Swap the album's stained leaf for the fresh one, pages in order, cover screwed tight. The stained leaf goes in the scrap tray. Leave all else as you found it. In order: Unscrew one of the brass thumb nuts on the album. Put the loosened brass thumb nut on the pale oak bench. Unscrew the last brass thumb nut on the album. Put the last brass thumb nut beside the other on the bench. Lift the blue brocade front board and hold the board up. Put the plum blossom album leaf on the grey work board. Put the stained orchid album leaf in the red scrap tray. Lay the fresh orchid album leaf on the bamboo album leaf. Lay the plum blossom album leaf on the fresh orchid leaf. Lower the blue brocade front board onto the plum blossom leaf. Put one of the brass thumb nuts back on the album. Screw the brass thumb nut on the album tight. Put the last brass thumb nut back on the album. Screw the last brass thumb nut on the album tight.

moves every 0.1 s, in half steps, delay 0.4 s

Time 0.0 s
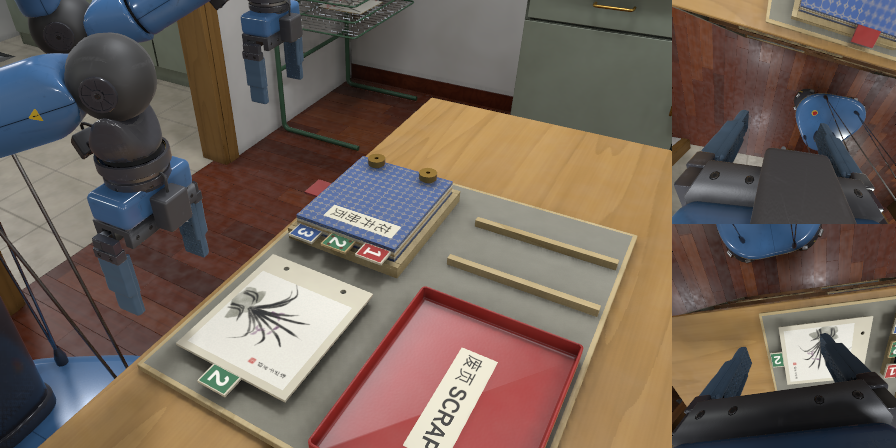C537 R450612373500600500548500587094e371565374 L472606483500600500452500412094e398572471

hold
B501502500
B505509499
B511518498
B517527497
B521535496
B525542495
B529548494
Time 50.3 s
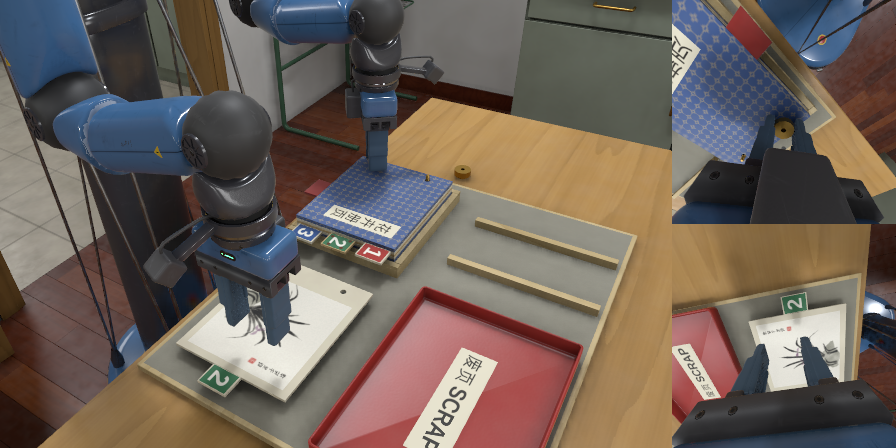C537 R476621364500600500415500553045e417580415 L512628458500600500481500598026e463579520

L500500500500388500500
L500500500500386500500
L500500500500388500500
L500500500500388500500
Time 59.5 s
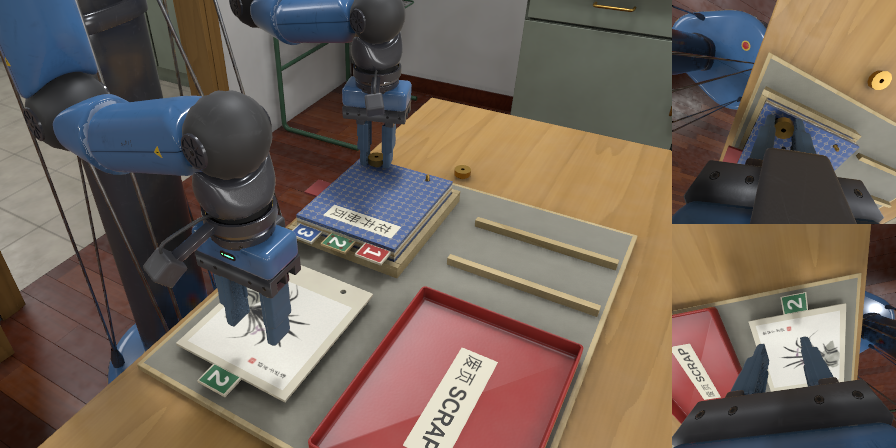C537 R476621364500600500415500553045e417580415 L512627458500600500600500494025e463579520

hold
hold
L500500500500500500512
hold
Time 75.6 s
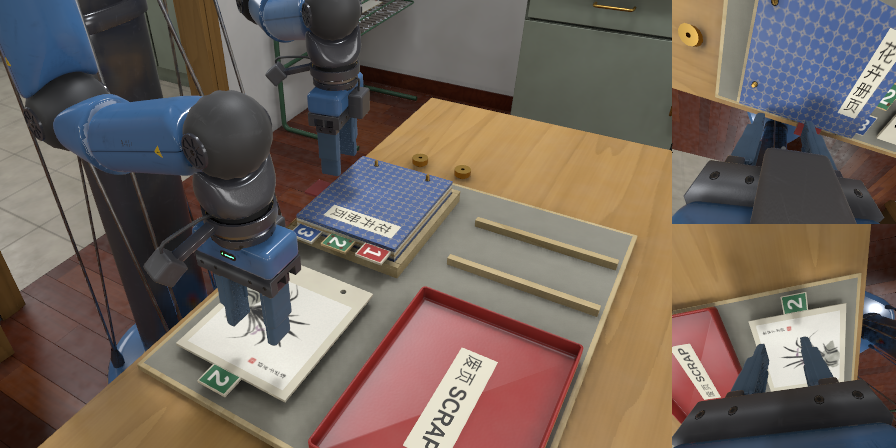C537 R476621364500600500415500553045e417580415 L493623448501600501454501411052e467580521

hold
L500500500
L500502500
L500510500
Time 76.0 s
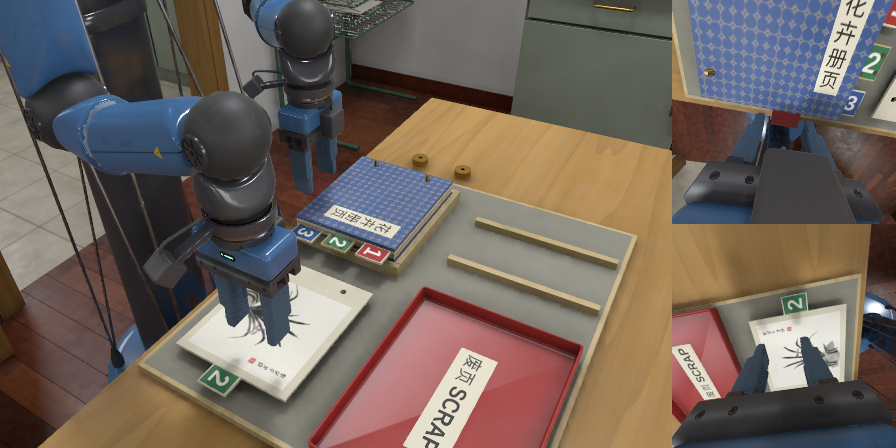C537 R476621364500600500415500553045e417580415 L488626444500600500447500415052e468580520

L500518500
L501520498
L500518500
L498512499
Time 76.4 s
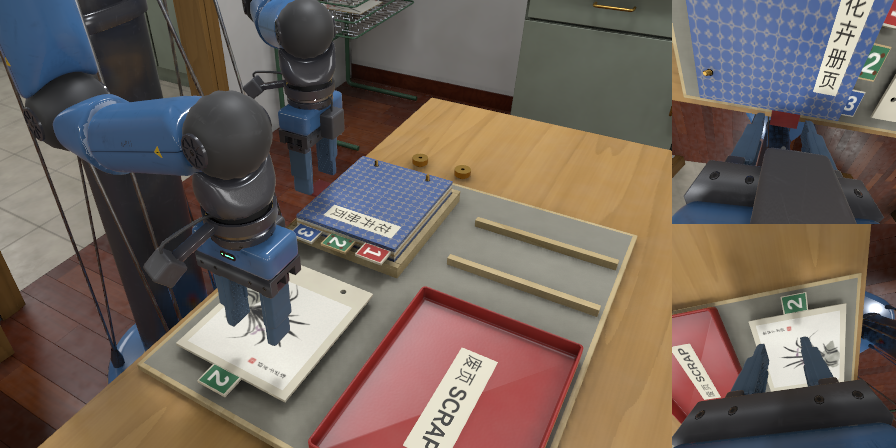C537 R476621364500600500415500553045e417580415 L488627444500600500447500415052e468580520

L498506499
L500502500
hold
L500500500500500500460
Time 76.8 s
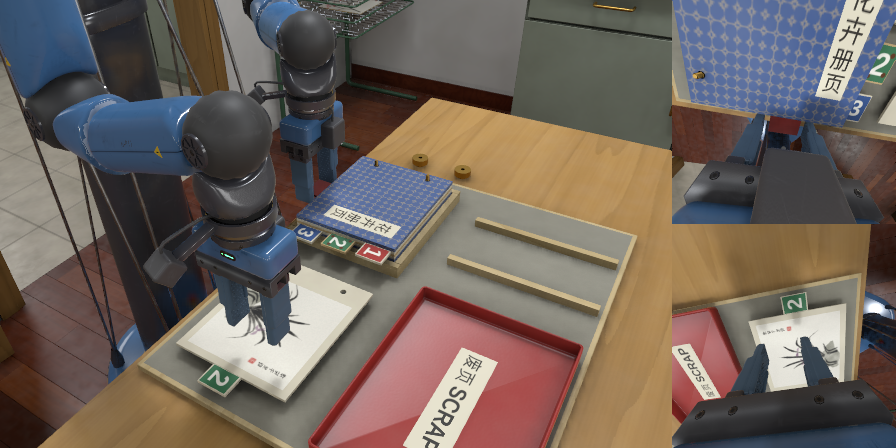C537 R476621364500600500415500553045e417580415 L488631444500600500447500415052e468580521

L500500500500500500460
L500498500500500500460
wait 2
L500500500500500500460
L500500500500500500490
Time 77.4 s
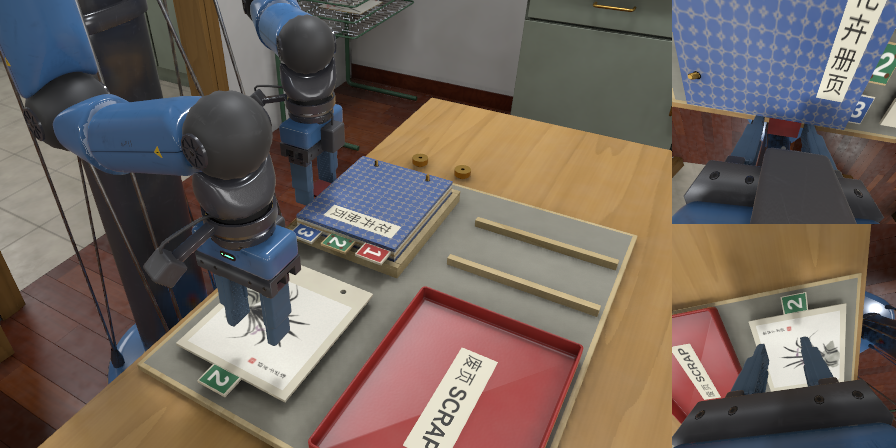C537 R476621364500600500415500553045e417580415 L488631443500600500447500415052e468580521

L500500500500500500490
L500500500500500500490
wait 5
L500486500
L500472500
L502462501
L506458507
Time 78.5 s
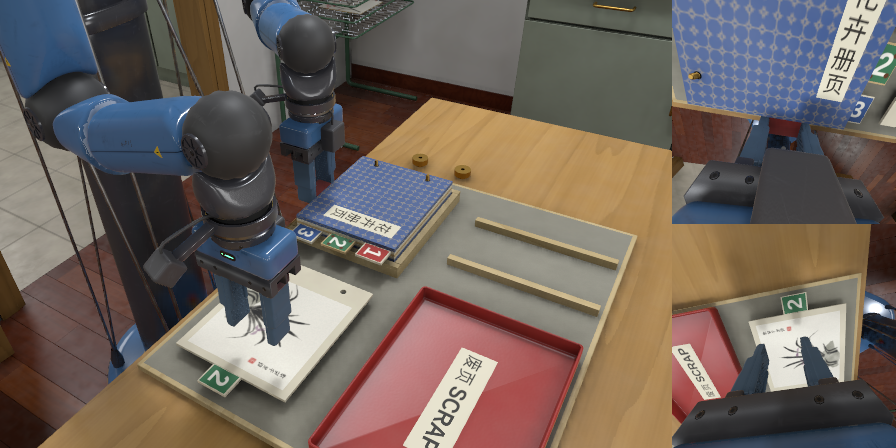C537 R476621364500600500415500553045e417580415 L488631443500600500447500415039e468580521

L527468525
L552484545
R503500503 L569494560
R507500509 L579498568501500498500
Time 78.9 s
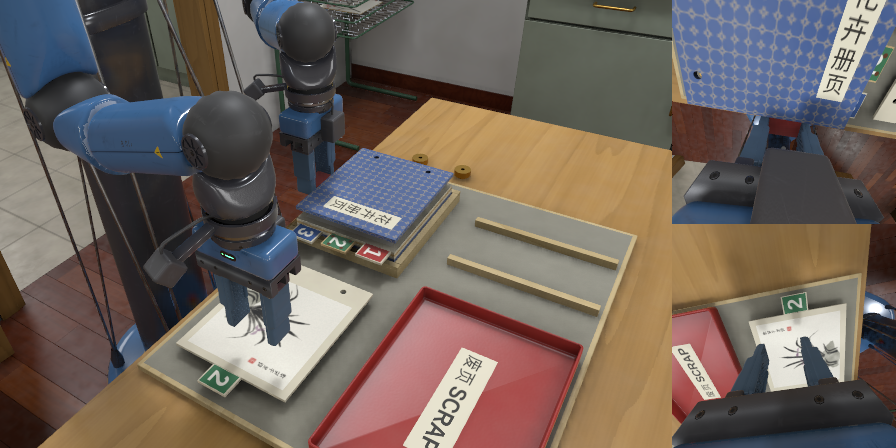C537 R476621364500600500415500553045e417580415 L489625444500600500447500415039e468580520

R522502527 L582500573
R536506547 L582498571
R548508560 L584498572
R554508567 L584500574
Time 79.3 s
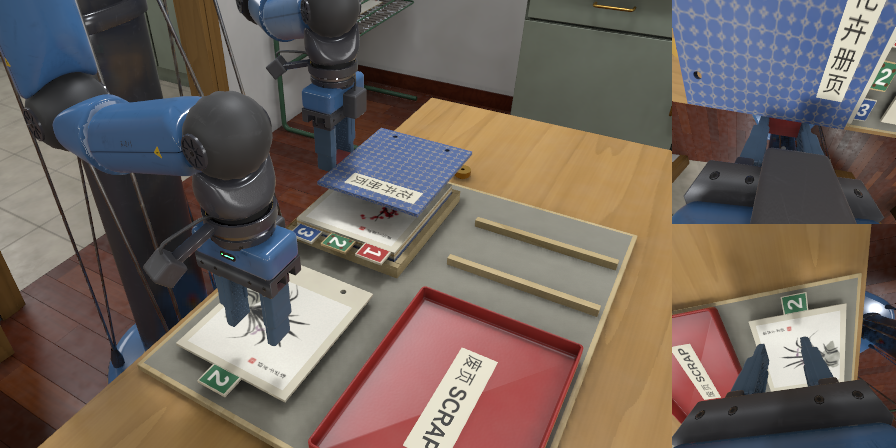C537 R476621364500600500416500553045e418580415 L500622454499600500447499415039e463579523

R556508568 L582500573
R555508570 L579500568
R557508570 L562500551
R558508568 L539500534
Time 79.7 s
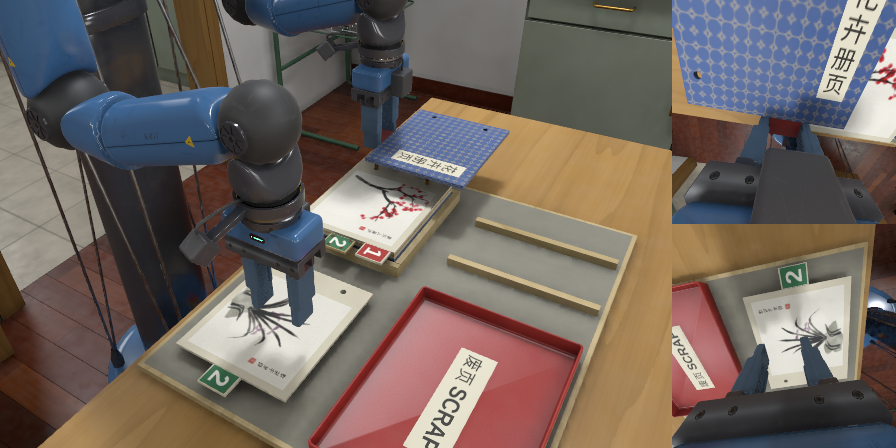C537 R485623375499600500415499553045e419580416 L518622470499600500447499415039e459579520

R554508567 L519498518
R552506566501500498500
R540506553
R527504536
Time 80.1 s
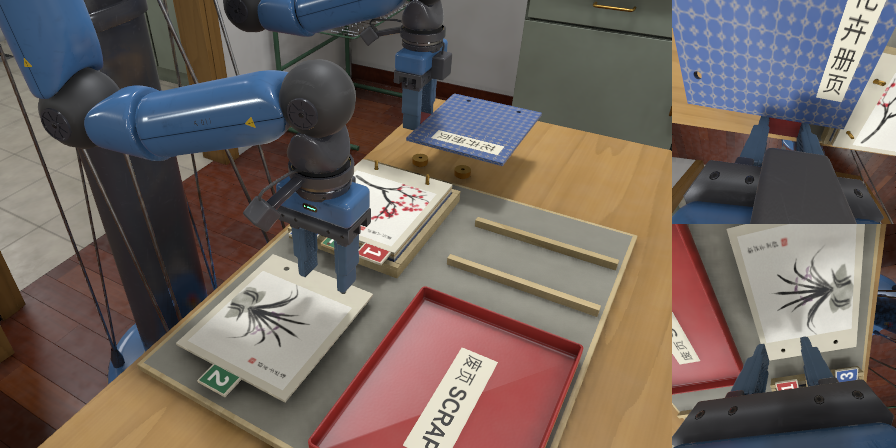C537 R497625390499600500415499553045e424580416 L533622483499600500447500415039e462580514

R515502518
hold
hold
hold
